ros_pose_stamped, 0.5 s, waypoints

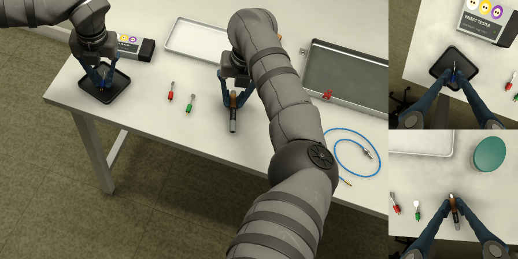R 669 -110 22, 0 0 -100, 36 -93 0, 14. L 569 211 26, 0 0 -100, 37 -93 0, 10. Camera 111 -200 829, 47 15 -87, 42 -91 6
right_pose: {position: {x: 0.6692, y: -0.1103, z: 0.0221}, orientation: {x: 0.983, y: 0.185, z: -0.001, w: 0.002}}
right_gripper: {position: 0.0140}
left_pose: {position: {x: 0.5694, y: 0.2107, z: 0.0256}, orientation: {x: -0.982, y: -0.189, z: -0.002, w: 0.000}}
left_gripper: {position: 0.0099}

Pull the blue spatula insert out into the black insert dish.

right_pose: {position: {x: 0.6693, y: -0.1104, z: 0.0169}, orientation: {x: 0.983, y: 0.185, z: -0.001, w: 0.002}}
right_gripper: {position: 0.0302}
left_pose: {position: {x: 0.5689, y: 0.2109, z: 0.0202}, orientation: {x: -0.982, y: -0.190, z: -0.001, w: 0.001}}
left_gripper: {position: 0.0249}
